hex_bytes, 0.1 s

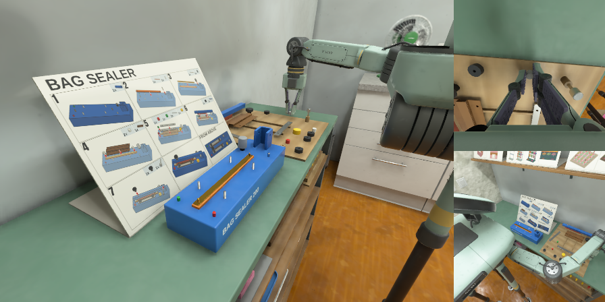R 272 280 956, 0 100 0, 89 0 -45, 11. Base. Camera 323, 0 45 89, 100 0 0

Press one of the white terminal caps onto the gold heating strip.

798806711800800800FFF800800800
